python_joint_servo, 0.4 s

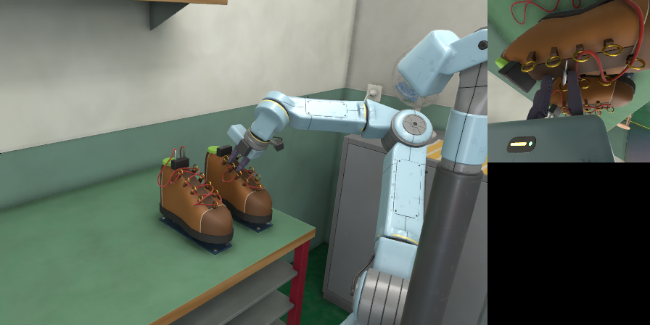R joints -109 -49 -71 108 -84 79 -66, 532 -39 154, 48 11 -87, -88 -1 -48, 25. Torso joints 340. Base. Camera -193 708 563, 64 -68 -36, -71 -70 5
arm.servo_j([-1.903, -0.857, -1.244, 1.890, -1.472, 1.372, -1.159])
arm.gripper.move(0.025)
torso.move(0.340)
base.move(0.000, 0.000, 0.000)

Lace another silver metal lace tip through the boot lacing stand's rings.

arm.servo_j([-1.918, -0.846, -1.258, 1.866, -1.472, 1.379, -1.169])
